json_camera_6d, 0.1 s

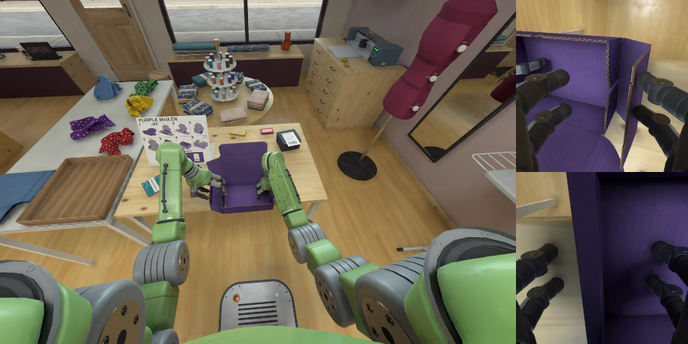R 57 114 872, -1 60 80, -100 6 -7, 84, tips 18 -48 147, 18 53 146, -18 52 147, -18 -47 146. L -184 83 730, 34 55 76, -93 28 22, 60, tips 18 39 147, 18 -38 147, -18 -38 146, -18 40 147. Base. Camera 777, 0 -61 -79
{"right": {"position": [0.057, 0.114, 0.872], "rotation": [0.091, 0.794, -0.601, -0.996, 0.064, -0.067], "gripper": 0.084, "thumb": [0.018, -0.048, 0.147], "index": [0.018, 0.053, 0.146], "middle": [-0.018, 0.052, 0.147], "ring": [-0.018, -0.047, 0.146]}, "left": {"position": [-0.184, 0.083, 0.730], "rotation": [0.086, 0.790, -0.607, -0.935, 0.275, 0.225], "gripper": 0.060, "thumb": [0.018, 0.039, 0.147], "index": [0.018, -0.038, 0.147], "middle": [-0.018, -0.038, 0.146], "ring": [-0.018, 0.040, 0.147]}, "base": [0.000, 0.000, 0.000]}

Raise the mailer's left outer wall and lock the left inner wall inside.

{"right": {"position": [0.060, 0.121, 0.879], "rotation": [0.089, 0.792, -0.605, -0.996, 0.085, -0.034], "gripper": 0.070, "thumb": [0.018, -0.048, 0.147], "index": [0.018, 0.037, 0.147], "middle": [-0.018, 0.051, 0.147], "ring": [-0.018, -0.047, 0.147]}, "left": {"position": [-0.240, 0.079, 0.733], "rotation": [0.086, 0.789, -0.608, -0.937, 0.272, 0.220], "gripper": 0.060, "thumb": [0.018, 0.038, 0.147], "index": [0.018, -0.038, 0.147], "middle": [-0.018, -0.038, 0.146], "ring": [-0.018, 0.039, 0.147]}, "base": [0.000, 0.000, 0.000]}
